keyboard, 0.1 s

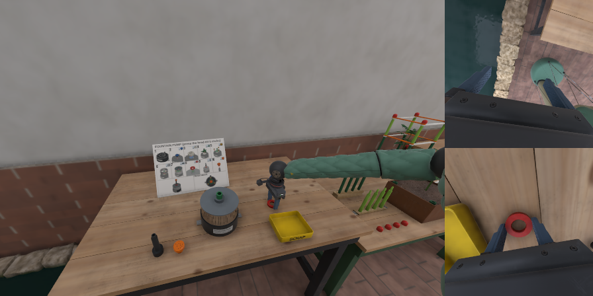R 268 627 619, 0 100 -1, -21 1 98, 53. L -634 299 106, 0 100 0, 98 0 21, 110. Base. Camera 641, 0 44 90, 100 0 0

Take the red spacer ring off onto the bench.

R> z14
